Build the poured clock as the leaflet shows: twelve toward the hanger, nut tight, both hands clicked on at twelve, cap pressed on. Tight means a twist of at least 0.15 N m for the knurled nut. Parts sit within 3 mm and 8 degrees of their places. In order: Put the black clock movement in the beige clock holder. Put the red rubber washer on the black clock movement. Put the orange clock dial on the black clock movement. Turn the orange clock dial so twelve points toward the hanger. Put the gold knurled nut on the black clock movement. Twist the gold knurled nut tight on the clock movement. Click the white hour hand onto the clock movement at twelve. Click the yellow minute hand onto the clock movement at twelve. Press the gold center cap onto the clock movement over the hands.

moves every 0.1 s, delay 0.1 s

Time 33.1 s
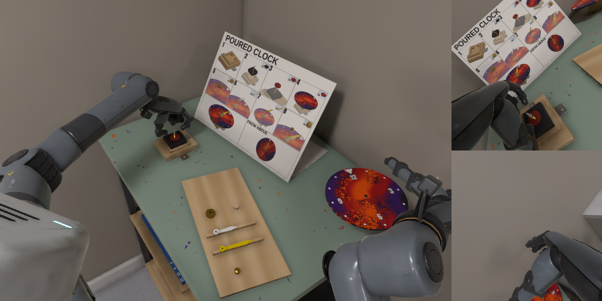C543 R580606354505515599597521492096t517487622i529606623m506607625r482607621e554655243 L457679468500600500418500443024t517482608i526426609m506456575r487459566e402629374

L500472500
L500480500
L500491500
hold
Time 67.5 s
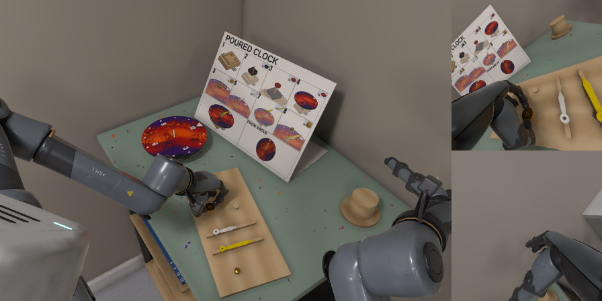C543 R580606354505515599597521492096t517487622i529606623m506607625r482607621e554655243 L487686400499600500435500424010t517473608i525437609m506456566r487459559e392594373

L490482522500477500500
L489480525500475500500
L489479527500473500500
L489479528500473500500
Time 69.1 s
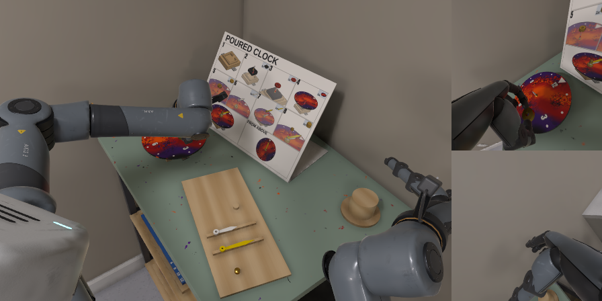C543 R580606354505516599597521492096t517487622i529606623m506607625r482607621e554655243 L465668448500600499571499429011t517473608i525437609m506455565r487458558e409607382

L488505527501477500500
L490507523501480501500
L492507518501485501500
L495505514502489501500
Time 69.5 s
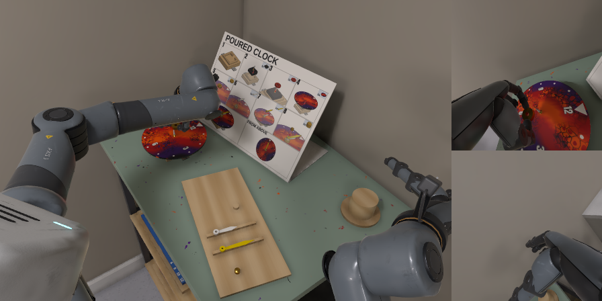C543 R579606354505516599597521492096t517487622i529606623m506607625r482607621e554655243 L459671462501600499593499462011t517473608i525437609m506455565r487458558e422614385

L497502508502494500500
L499500502501498500500
L499499500
hold
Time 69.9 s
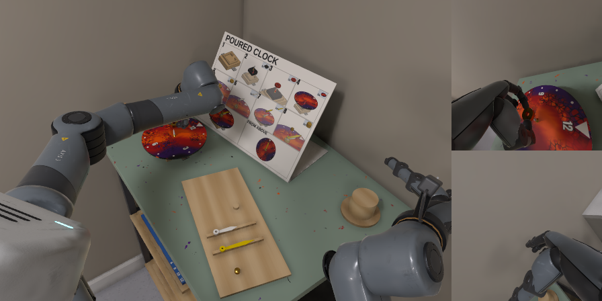C543 R580606354505515599597521492096t517487622i529606623m506607625r482607621e554655243 L458672466500600500596500473011t517473608i525437609m506455565r487458558e428616385

hold
hold
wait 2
L499504499
L499509499
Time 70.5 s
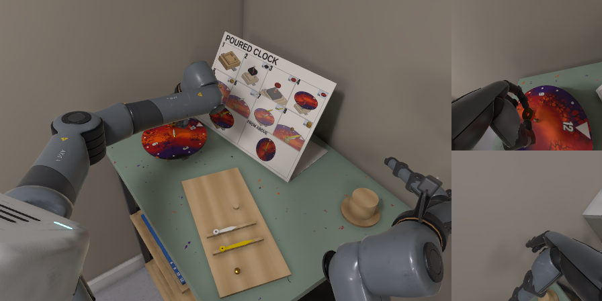C543 R580606354505515599597521492096t517487622i529606623m506607625r482607621e554655243 L457672466500600500596500472011t517473608i525437609m506455565r487458558e428616385

L500511499
L500510499
L500510500
L500510500e503501500
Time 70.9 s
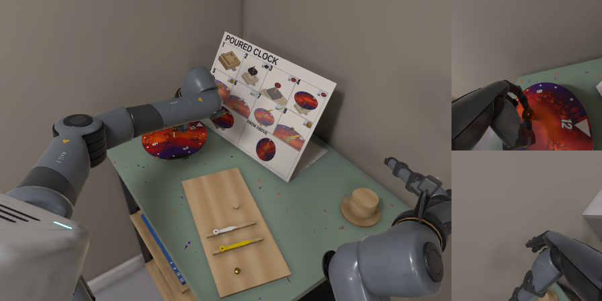C543 R580606354505516599597521492096t517487622i529606623m506607625r482607621e554655243 L457676465500600500596500472011t517473608i525437609m506455565r487458558e428617385

L500510500
L500509500
hold
hold
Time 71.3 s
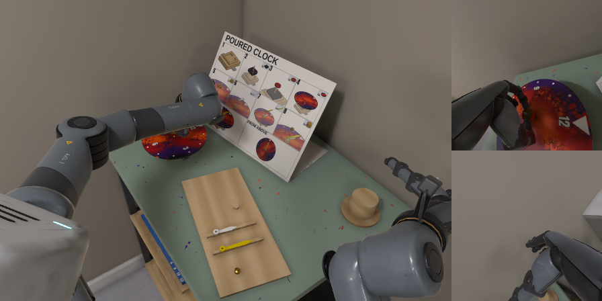C543 R580606354505515599597521492096t517487622i529606623m506607625r482607621e554655243 L457681465500600500596500472011t517473608i525437609m506455565r487458558e429619385

hold
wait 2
L500500500500502500500t501495498i499507497
L500500500500507500500t502494498i500508496m500500499
L500500500500518500500i499508496r500499499
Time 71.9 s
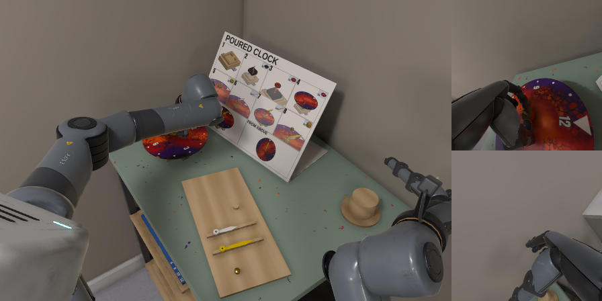C543 R579606354505515599597521492096t517487622i529606623m506607625r482607621e554655243 L457681465500600500596500472010t517473608i525436609m506455565r487458558e429619385

L499500500500530500500t502493498i499509496
L499500501499541500500m500500499
L499500501499547500500
L499500501499550499500e460473491
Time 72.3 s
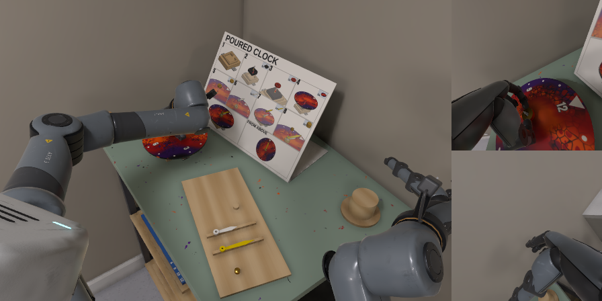C543 R579606354505515599597521492096t517487622i529606623m506607625r482607621e554655243 L457681466500600500582500442010t517473608i525437609m506455564r486457557e415614383

L500500501499549499500
L500500500500540499500
L500500499500529499500
L500501499500516500500
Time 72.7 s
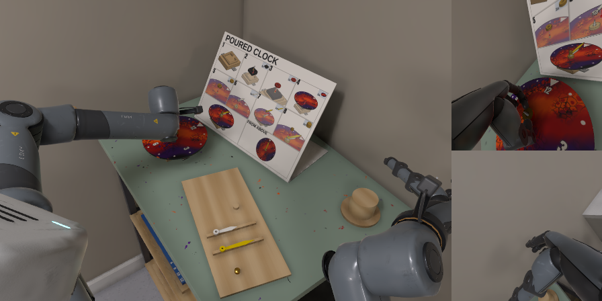C543 R579606354505515599597521492096t517487622i529606623m506607625r482607621e554655243 L457681467500600500523500403010t518472608i525437609m506455563r486457557e401604379

hold
hold
L501501499499502499500
L501500499499506499500
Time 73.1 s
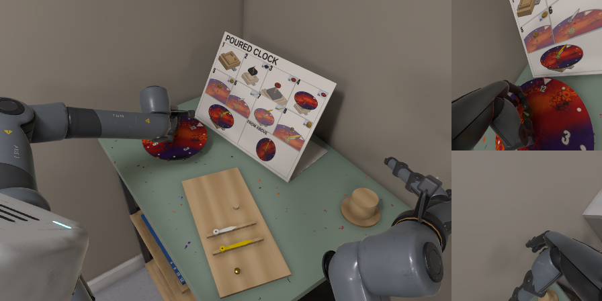C543 R579606354505515599597521492096t517487622i529606623m506607625r482607621e554655243 L457681467499600500503500400010t517472608i525437609m506455563r486457557e399603378

L501500500500517500500
L501501500500528500500
L501501500500531500500e499490499
L500501500499530500500
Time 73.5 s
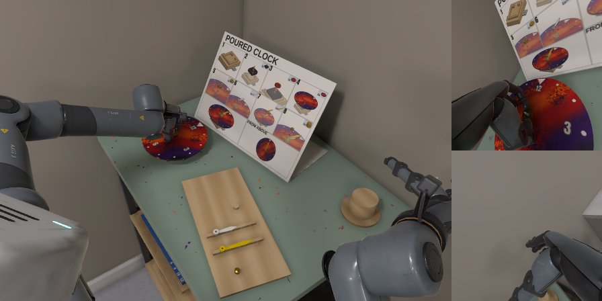C543 R579606354505515599597521492096t517487622i529606623m506607625r482607621e554655243 L457680467500600500478500402010t517472608i525437609m506455563r486457557e398600377

L500501500499529500500
L499502500500528500500
L500501500500528500500
Re500500500 L500501500500528500500e507519504
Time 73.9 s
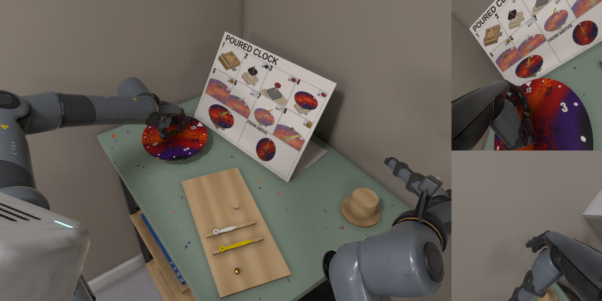C543 R580606354505515599597521492096t517487622i529606623m506607625r482607621e554655243 L458681467500600500439500421010t517472608i525437609m506455563r486457557e399599378

L501501500499528500500e508527503
L500501499499527500500
L500501499500525500500
L500501499500516500500
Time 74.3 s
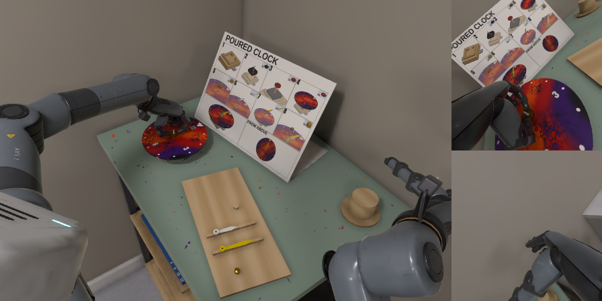C543 R579606354505515599597521492096t517487622i529606623m506607625r482607621e553655242 L458681467500600500415500448010t517472608i525437609m506455563r486457557e403608380

hold
L499501498500501501500
hold
Lt501495498i499507496
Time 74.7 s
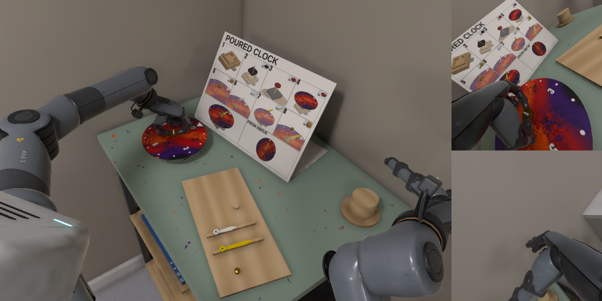C543 R580606354505516599597521492096t517487622i529606623m506607625r482607621e553655242 L458681467500600500406500465010t517472607i525437609m506455563r486457557e407611381

L499501500500498500500t501498500i500503499
L499500501500494500500t500501500i500499500
L498500501501482501500t500502500i500499500
L497500501501470501500t500502500i500498500
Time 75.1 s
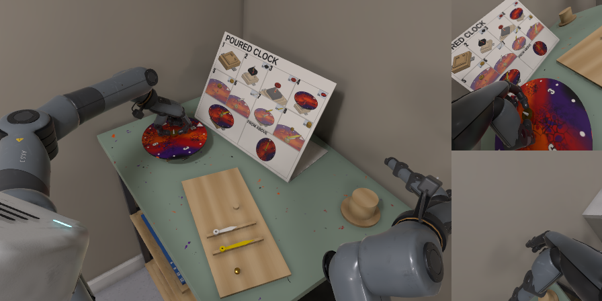C543 R580606354505515599597521492096t517487622i529606623m506607625r482607621e554655242 L458681468501600499408500462011t516473608i525436609m506455563r486457557e406611381

L498500500501466500500t500503500i500498500
L498499499501468500500t501505500i501495500m500500501r500500501
L499499499501470499500t501503500i501495499m500501505r500501504
L500500498500469499500m500500506r500501505e492498496
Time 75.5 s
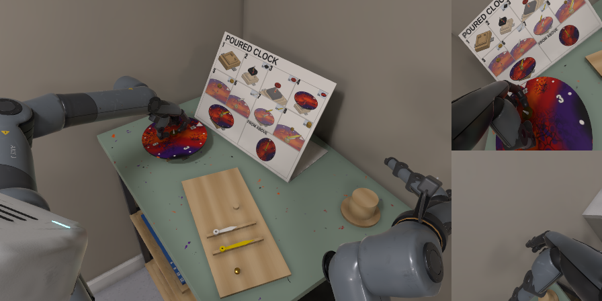C543 R579606354505515599597521492096t517487622i529606623m506607625r482607621e553655243 L457681468499600499434499425016t516476607i526433610m506455564r486457557e399602378

L500501498500466500500i500499500m500500506r500501505
L500500498501464500500m500500506r500501505
L501499499501459500500m500501505r500501504
L501499498501453500500r500501503
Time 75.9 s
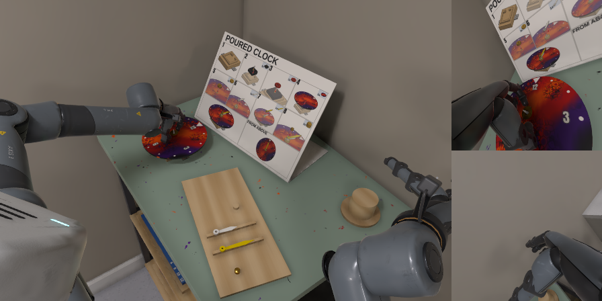C543 R579606354505515599597521492096t517487622i529606623m506607625r482607621e553654242 L456681467499600499478499403019t517478608i526429609m506456571r487459563e397603377

L501499498501449500500m500500502r500501502
L500500498501447500500
L502500497501446501500e542527512
L502500497500446501500
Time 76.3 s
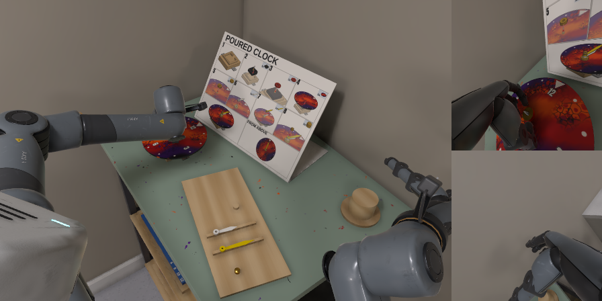C543 R579606354505515599597521492096t517487622i529606623m506607625r482607621e553654242 L456681466501600500549499413019t517478608i526429609m506456575r487460567e405612380

L503500497500453501500
L503501497499463501500
L502500498499476501500
hold
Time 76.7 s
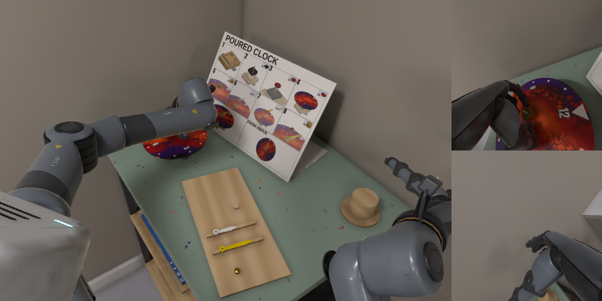C543 R580606354505516599597521492096t517487622i529606623m506607625r482607621e554655243 L457681465500600500593500464019t517478608i526429609m506456575r487460567e425621384

L500500499500498500500
hold
hold
Lt500495500i500505500
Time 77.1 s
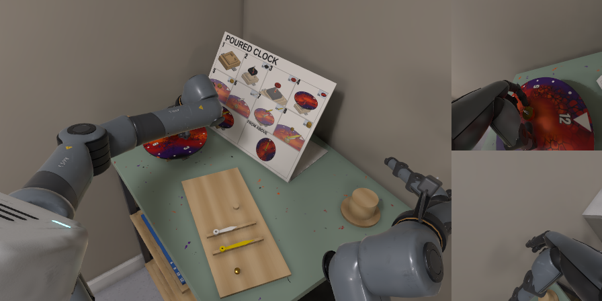C543 R579606354505515599597521492096t517487622i529606623m506607625r482607621e553655243 L457681465500600500596500473019t517478608i526429609m506456575r487460567e429622384

L500500500500501500500
Li500505500
L499500500500502500500i500505500
L500500500500504500500t500499500i500501500
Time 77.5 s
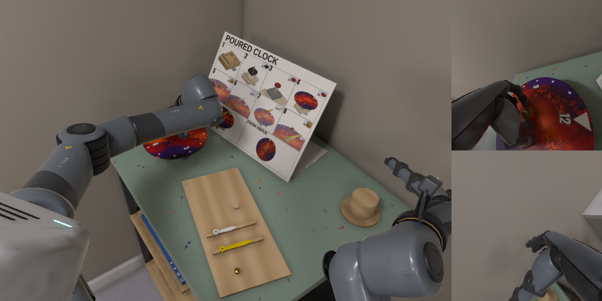C543 R580606354505515599597521492096t517487622i529606623m506607625r482607621e554655242 L457681465500600500596500472013t517474608i526433609m506456575r487460567e429622384

L500500500500508500500t500502500i500502499
L500500500500520500500t501497498i500506497m500500498r500500498
L499500501500532500500t501492497i499510495m500500497r500500497e463487498
L498500502499542500500t501490497i499511495
